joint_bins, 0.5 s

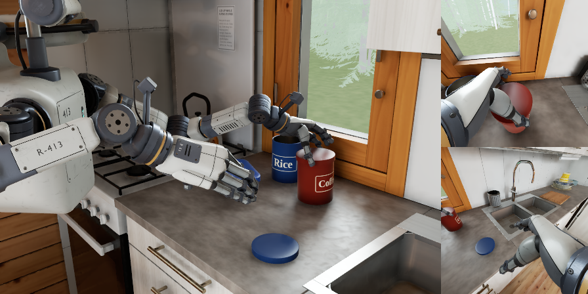R joints 80 87 -68 130 76 -47 71, 438 -193 238, 22 56 -80, 97 -19 13, 96, tips 15 -12 123, 21 103 125, 4 106 126, -12 107 122, -28 104 103. L joints 54 23 -30 74 2 -74 88, 674 253 140, 55 -18 -82, -50 -85 -15, 96, tips 16 13 122, 21 -119 116, 4 -119 118, -12 -101 121, -28 -116 93. Torso joints 622. Camera 507 -868 534, -9 94 -32, 100 9 -2

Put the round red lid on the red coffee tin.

128 128 128 128 128 128 128 255 128 128 128 128 128 128 128 128 128 128 128 128 128 128 128 129 126 127 125 127 129 128 255 128 128 128 128 128 128 128 128 128 128 128 128 128 128 128 128
